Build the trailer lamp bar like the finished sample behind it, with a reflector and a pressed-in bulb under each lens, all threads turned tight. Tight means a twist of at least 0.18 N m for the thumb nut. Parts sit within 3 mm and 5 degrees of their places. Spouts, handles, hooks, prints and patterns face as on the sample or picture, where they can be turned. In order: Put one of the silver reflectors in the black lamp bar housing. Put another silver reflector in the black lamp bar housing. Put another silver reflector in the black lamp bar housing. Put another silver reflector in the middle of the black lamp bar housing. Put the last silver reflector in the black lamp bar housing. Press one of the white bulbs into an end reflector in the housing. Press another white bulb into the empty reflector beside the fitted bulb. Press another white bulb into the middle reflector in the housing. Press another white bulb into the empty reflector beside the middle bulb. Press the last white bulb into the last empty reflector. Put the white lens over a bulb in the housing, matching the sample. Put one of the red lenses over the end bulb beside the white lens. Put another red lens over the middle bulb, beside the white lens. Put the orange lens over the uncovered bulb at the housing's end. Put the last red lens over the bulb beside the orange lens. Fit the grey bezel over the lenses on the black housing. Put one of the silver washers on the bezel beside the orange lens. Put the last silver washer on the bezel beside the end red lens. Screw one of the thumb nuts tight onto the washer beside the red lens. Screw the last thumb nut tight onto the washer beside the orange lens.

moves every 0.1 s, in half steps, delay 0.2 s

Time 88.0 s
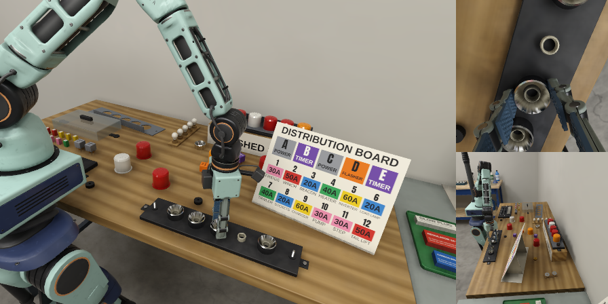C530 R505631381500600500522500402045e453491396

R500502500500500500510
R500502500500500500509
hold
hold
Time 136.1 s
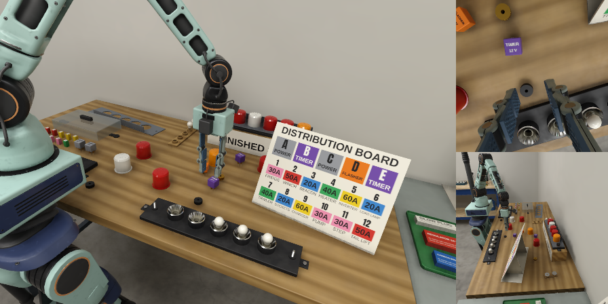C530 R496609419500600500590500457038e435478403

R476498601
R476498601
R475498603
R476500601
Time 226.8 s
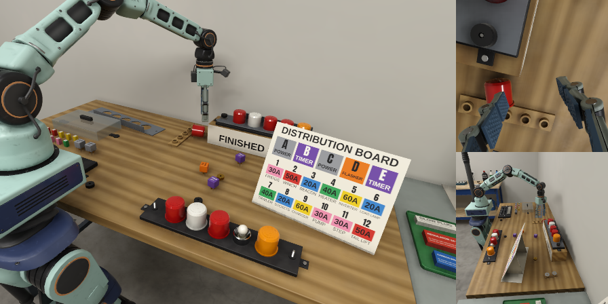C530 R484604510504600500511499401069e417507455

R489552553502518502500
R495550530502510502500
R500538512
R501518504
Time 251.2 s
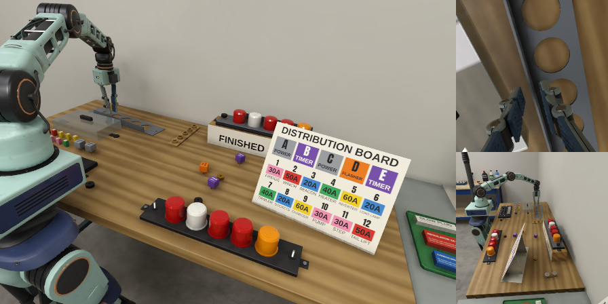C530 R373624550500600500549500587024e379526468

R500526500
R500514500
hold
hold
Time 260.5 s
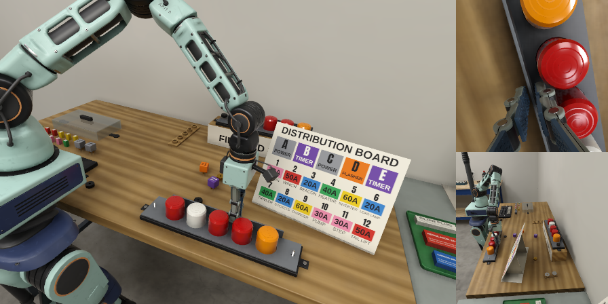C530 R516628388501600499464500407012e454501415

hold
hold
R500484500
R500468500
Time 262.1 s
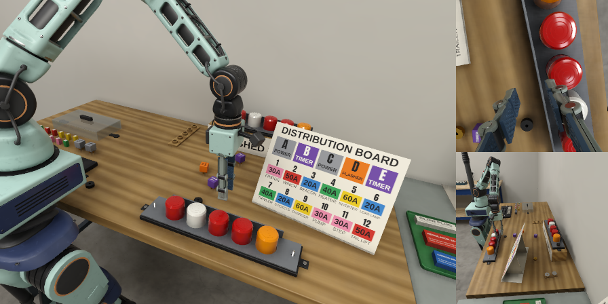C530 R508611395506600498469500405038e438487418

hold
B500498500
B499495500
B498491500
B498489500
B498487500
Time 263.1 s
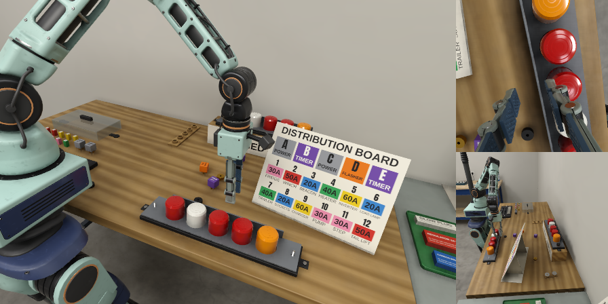C530 R513611392506600498469500405038e444487414

B496475500
B495473500
B495471501
B495469501
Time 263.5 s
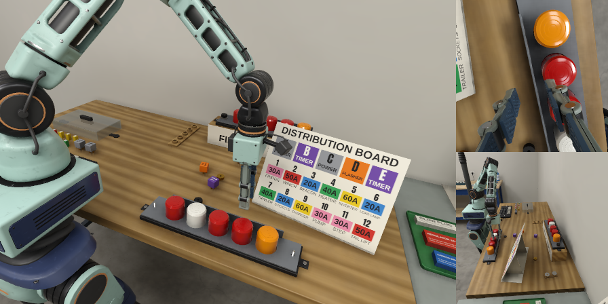C530 R523611386506600498469500405038e453487409

B495468500
R498500500 B495467500
B495465500
B495464500
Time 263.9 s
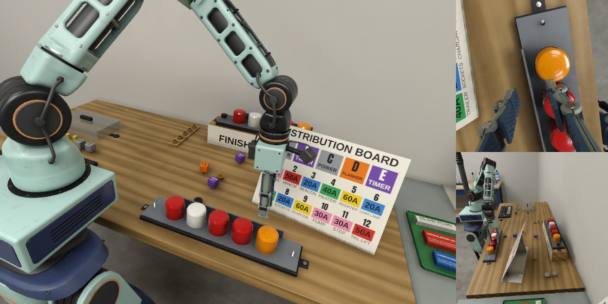C530 R535611379506600498469500405038e465487402

B494462500
B494461500
B494461500
B494462500
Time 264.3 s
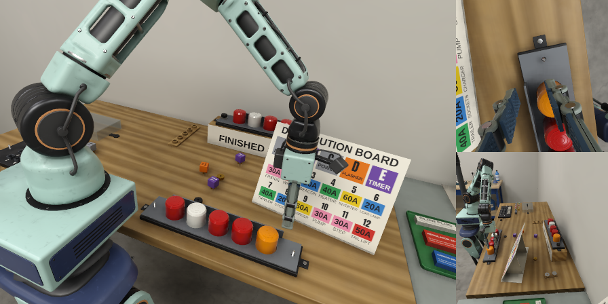C530 R549611371506600498469500405038e479486394

B494462500
B494461501
B494460501
B494461500
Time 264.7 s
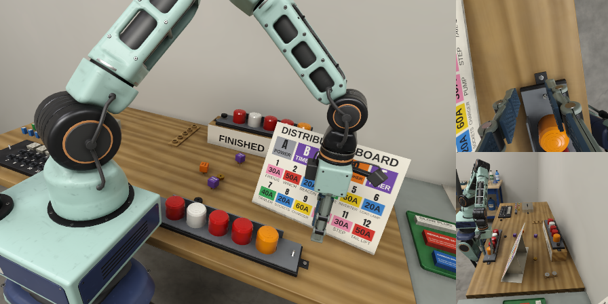C530 R562611363506600498469500405038e494486385

B494462500
B494463500
B494464500
B494464500
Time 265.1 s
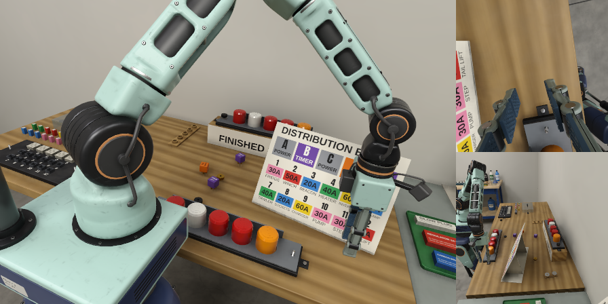C530 R579611353506600498469500405038e509486376

B495465500
B495468500
B495469500
B495471500
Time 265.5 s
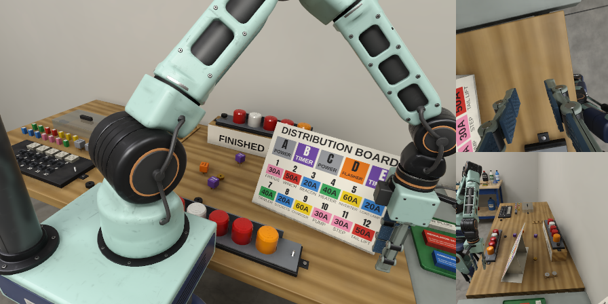C530 R593611345506600498469500405038e523486368

B496473501
B496475501
B497477500
B497480500
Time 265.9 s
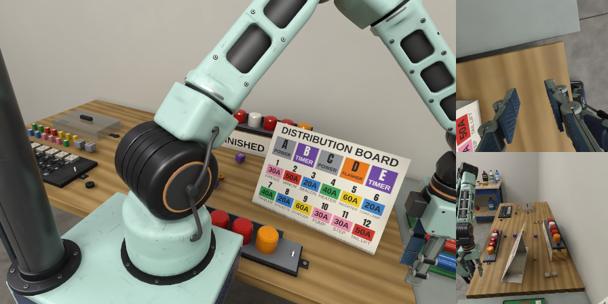C530 R604611339506600498470500405038e534486361

B497482500
B497484500
B498486500
B498489500
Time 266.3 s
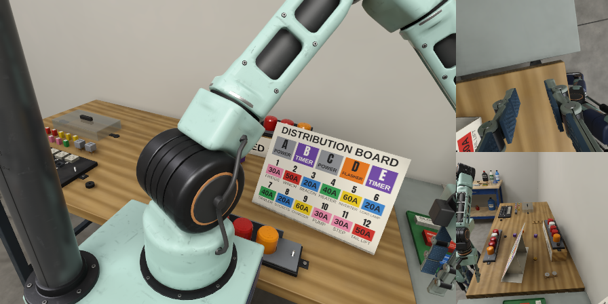C530 R612611334506600498470500405038e542486357

B499492500
B499495500
hold
hold
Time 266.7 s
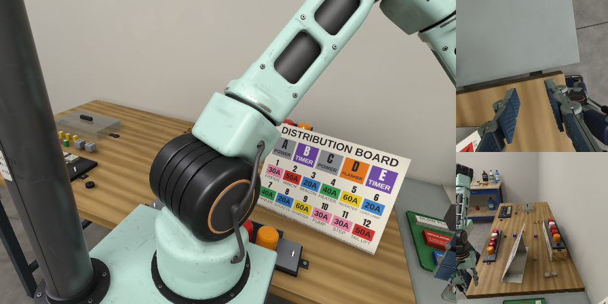C530 R616611331506600498470500405038e546486354

hold
hold
R502498500
R507492509
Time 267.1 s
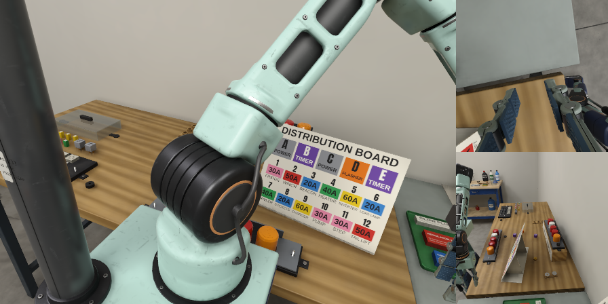C530 R617611331506600498470500405038e547486354

R517486521
R534486542498498498500
R547488560
R554492578499498496500
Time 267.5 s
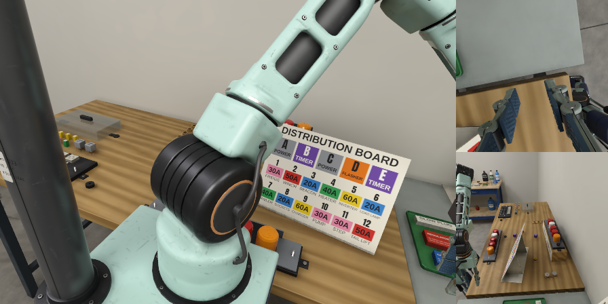C530 R619609334506600498470500405038e547487355

R557496586499496496500
R552498589499496496500
R548498593499496494500
R541498596499496494500
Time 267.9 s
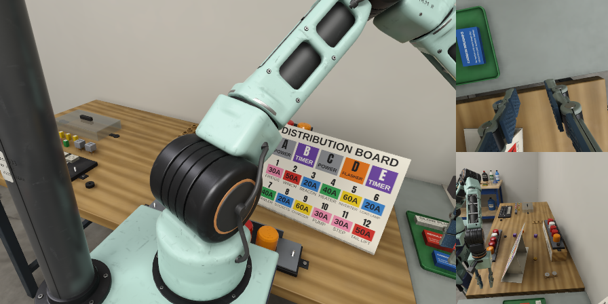C530 R631607352508600497472499404038e549493362

R537500599501496494500e504542541
R528502600501496494500e500540540
R522500603499496494500
R514498603499496494500
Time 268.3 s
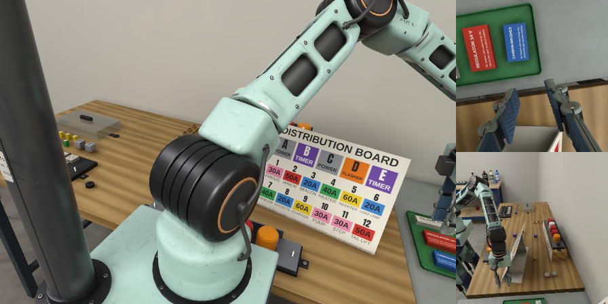C530 R640607374512599496475499403038e550502371

R505500604501496494500
R500500603501498494500
R493500604499498494500
R483502603499496494500
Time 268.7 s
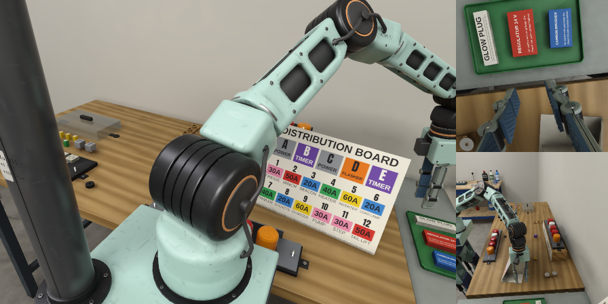C530 R642607397516599496477500403038e550511378

R478504602501496494500
R472508599501496496500
R468516596501496496500
R465532592501496496500
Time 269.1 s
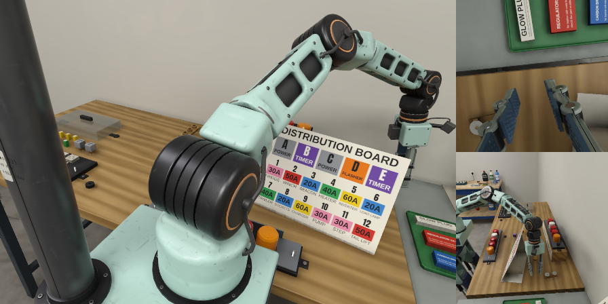C530 R638607420520598495480500402038e547519385

R463548581501498496500
R469564564501498496500
R479572543
R488562522
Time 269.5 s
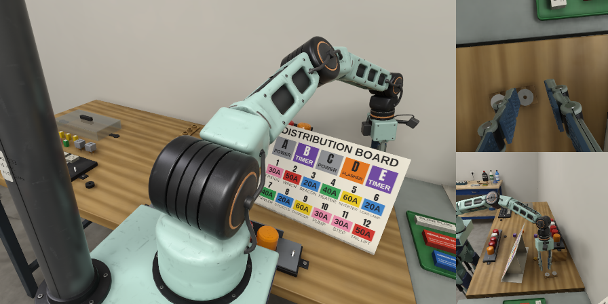C530 R630616439523597495482500402038e544529392

R496542510
R500520502
hold
R500500500
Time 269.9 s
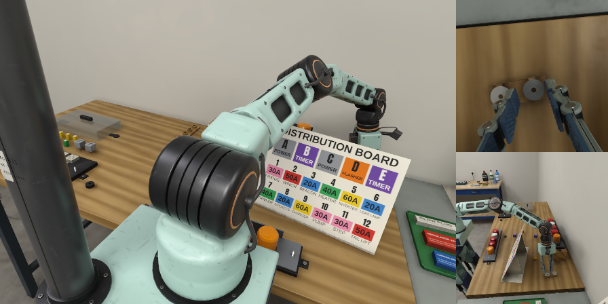C530 R628627444524597496482500402038e544538394

hold
R500502500
R502508498
R505516497
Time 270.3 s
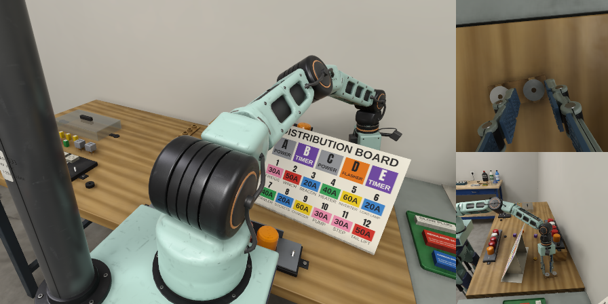C530 R628628444524597496482500402038e544538394

R507522497
R504520499
R502512500
hold
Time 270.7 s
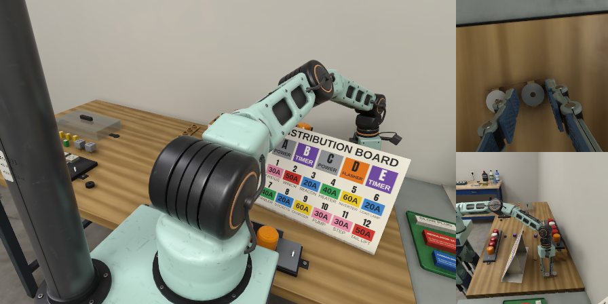C530 R629631443523597496482500402038e545540394

hold
R500500500500500500489
hold
hold
hold
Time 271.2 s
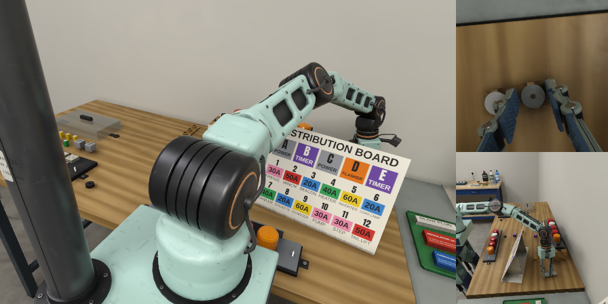C530 R629632443523597496482500402038e546542394

hold
hold
R500498500500500500496
hold
R500500500
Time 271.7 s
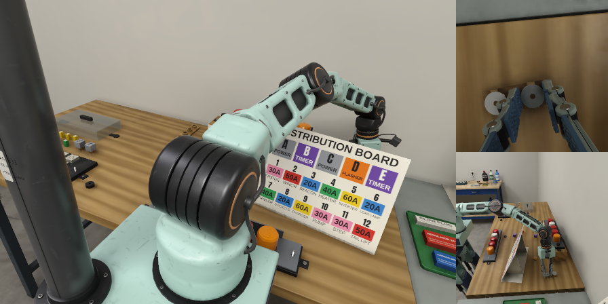C530 R629632443523597496482500402030e546542394

hold
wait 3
R502490498
R506476491
R514464474500502502500e499478496
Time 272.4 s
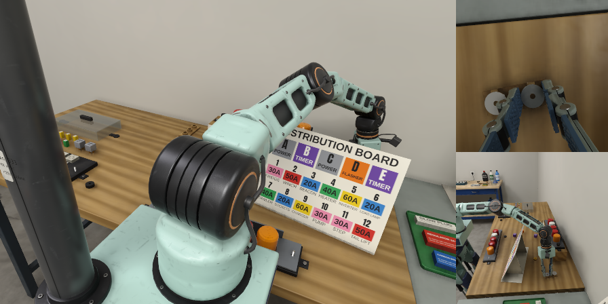C530 R629632443523597496482500402030e546542394

R524456453500506502500e504466490
R528448438499508504500e509452481
R530442426501508504500e511446480
R529440418501508504500e510442475
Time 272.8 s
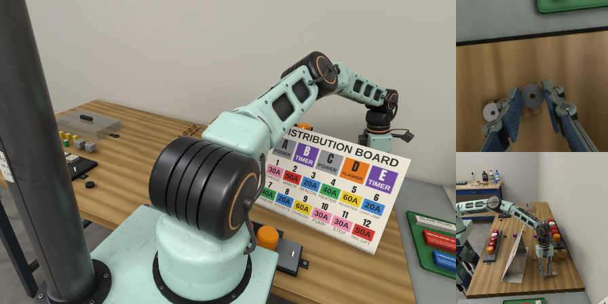C530 R633625437523597496480500402030e546536393

R524444415499508504500
R516448415499510504500
R510452411498510502500
R499458409498510500500
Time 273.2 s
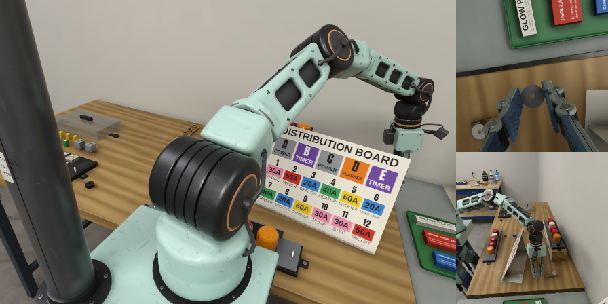C530 R639611417519598495473500404030e547523387

R489464405498510500500
R475474405500510500500
R462484407498510500500
R449494413498510500500e458448485
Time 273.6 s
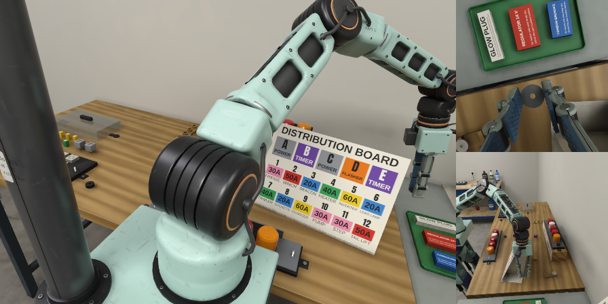C530 R638602397519598494466501406030e544509382

R440500417498510500500
R433508422496512499500
R427514427496512499500
R419520436498510500500
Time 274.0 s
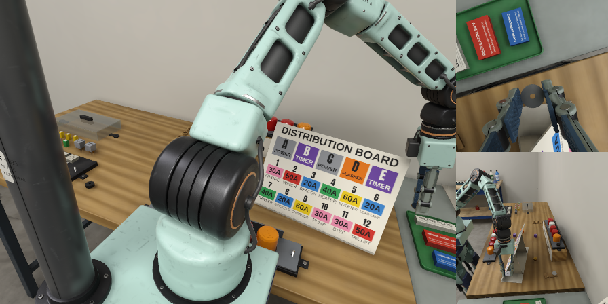C530 R627601377520598492459501409030e535496377

R418522444498510500500
R415524450498510502500
R412526457498510502500
R408530465498510500500
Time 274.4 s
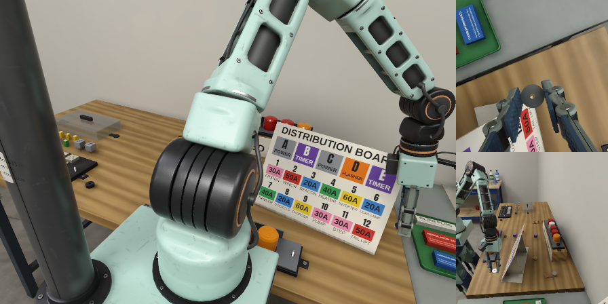C530 R611605365520597490453501412030e525486372

R403532472498512500500
R401532484498512500500e448490506
R404532493498510500500
R405532501498510500500
